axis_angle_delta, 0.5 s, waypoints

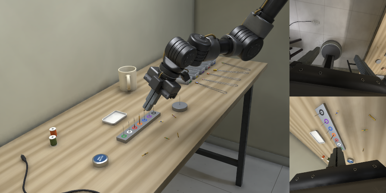R 530 -591 101, 30 -42 -86, 12 91 -40, 2. L 509 -52 366, 0 0 -100, 0 -100 0, 110. Camera 1218 -20 562, -69 -58 -43, -63 78 -5

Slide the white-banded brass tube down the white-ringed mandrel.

right position: 2.9 -0.9 -0.9; rotation: -0.57 0.47 0.67 53.8; gripper: 0.0
left position: 0.1 0.0 0.0
